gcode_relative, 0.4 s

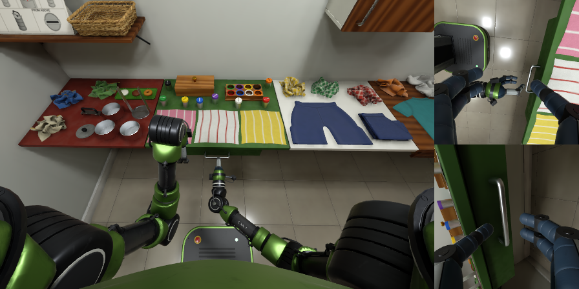R 492 -8 753, 84 0 -54, -54 0 -84, 36, tips 0 -27 145, 12 26 147, -12 26 147. L 429 129 1005, 0 0 -100, 100 0 0, 66, tips 0 42 145, 12 -40 147, -12 -40 147. Base. Head 0 57. Camera 102 0 1565, 54 0 -84, 0 -100 0

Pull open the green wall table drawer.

T1 G91 G1 X0.4 Y1.0 Z-0.4 A-0.2 B-0.4 C-0.1 S36.7
T2 G91 G1 X0.0 Y0.0 Z0.0 A0.0 B0.0 C0.0 S66.3
